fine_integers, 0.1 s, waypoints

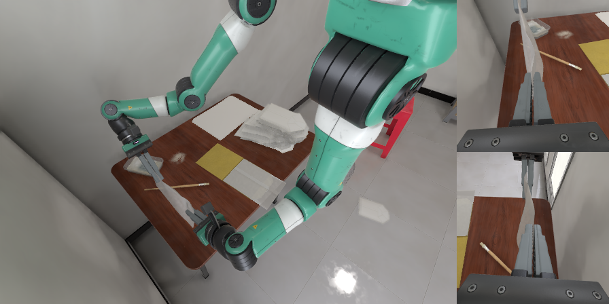R 345 -42 900, -33 69 -64, 90 43 -1, 2. L 270 71 840, 42 -76 -50, -88 -48 0, 2. Base. Camera 225 391 1456, -17 -64 -75, -96 28 -2
34549,-4194,89980,-12555,-19732,-5776,180,26971,7126,83965,20188,-11976,11699,190,0,0,0

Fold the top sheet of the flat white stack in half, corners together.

34505,-4136,89968,-12559,-19749,-5779,66,27028,7171,83963,20228,-11963,11687,3927,-40,-34,1
